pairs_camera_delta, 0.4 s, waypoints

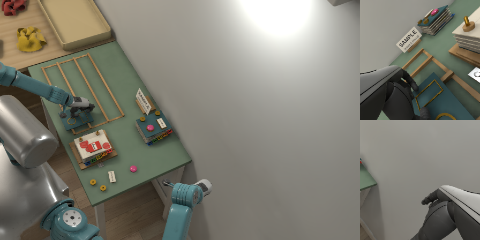R 62 275 1443, -12 55 82, 76 -48 43, 72, tips 15 -12 123, 16 106 124, 6 44 74. L -469 -27 1959, -12 56 82, -86 35 -36, 24, tips 17 -19 107, 16 -74 107, 6 -43 74. Base. Camera 1665, 12 -56 -82

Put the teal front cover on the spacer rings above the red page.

R: position x=+0 y=+0 z=+0 grip=-1 thumb thumb_x=+0 thumb_y=+0 thumb_z=+0 index index_x=+0 index_y=+0 index_z=+0 middle middle_x=+0 middle_y=+0 middle_z=+0 | L: position x=-1 y=+2 z=+1 rotation rx=-0.2 ry=-0.1 rz=+0.1 grip=-8 thumb thumb_x=+0 thumb_y=-5 thumb_z=+0 index index_x=+0 index_y=+8 index_z=+0 middle middle_x=+0 middle_y=+0 middle_z=+0 | base forward=+0 left=+0 turn_left=+0.0
